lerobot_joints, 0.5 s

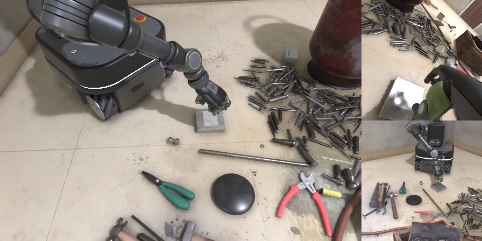R joints 111 13 46 96 78 32 -113, 485 83 91, -15 -2 -99, 88 45 -14, 36, tips 18 16 101, 19 85 101, 6 50 71, -12 46 63, -26 44 58. Torso joints 27. Camera 787 -365 672, -45 44 -77, 73 69 -3
{"j1.pos": 111.3, "j2.pos": 12.7, "j3.pos": 46.1, "j4.pos": 96.3, "j5.pos": 78.5, "j6.pos": 31.5, "j7.pos": -112.8, "grip.pos": 43, "thumb_x.pos": 17.8, "thumb_y.pos": 15.7, "thumb_z.pos": 100.6, "index_x.pos": 18.5, "index_y.pos": 84.8, "index_z.pos": 100.7, "middle_x.pos": 6.3, "middle_y.pos": 50.1, "middle_z.pos": 70.9, "ring_x.pos": -12.1, "ring_y.pos": 46.0, "ring_z.pos": 63.4, "little_x.pos": -26.1, "little_y.pos": 44.0, "little_z.pos": 57.7, "t1.pos": 26.9}

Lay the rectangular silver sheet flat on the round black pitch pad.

{"j1.pos": 109.4, "j2.pos": 14.4, "j3.pos": 43.9, "j4.pos": 98.2, "j5.pos": 63.9, "j6.pos": 20.4, "j7.pos": -117.7, "grip.pos": 43, "thumb_x.pos": 18.0, "thumb_y.pos": 15.3, "thumb_z.pos": 101.0, "index_x.pos": 18.5, "index_y.pos": 84.8, "index_z.pos": 100.7, "middle_x.pos": 6.3, "middle_y.pos": 50.1, "middle_z.pos": 71.0, "ring_x.pos": -12.1, "ring_y.pos": 46.1, "ring_z.pos": 63.3, "little_x.pos": -26.1, "little_y.pos": 44.0, "little_z.pos": 57.8, "t1.pos": 26.9}
